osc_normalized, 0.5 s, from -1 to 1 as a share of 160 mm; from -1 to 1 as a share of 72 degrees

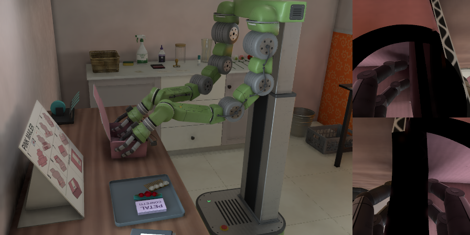R 695 34 840, 77 -4 -63, 0 100 -7, 13, tips 18 -16 144, 18 14 144, -18 9 145, -18 -14 145. L 695 241 838, 77 4 -64, 1 100 7, 14, tips 19 16 144, 18 -14 143, -18 -8 146, -18 15 144. Base. Camera 783 1514 1475, -23 -90 -36, -97 24 2

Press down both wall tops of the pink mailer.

[-0.015, -0.004, -0.049, 0.002, -0.044, -0.006, 0.78, 0.000, 0.000, 0.000, 0.000, 0.007, -0.001, 0.000, 0.000, 0.000, 0.000, 0.000, 0.000, 0.000, -0.002, -0.046, 0.000, -0.053, -0.008, 0.77, 0.000, 0.000, 0.000, 0.000, 0.000, 0.000, 0.000, 0.000, 0.000, 0.000, 0.000, 0.000, 0.000, 0.000, 0.000]
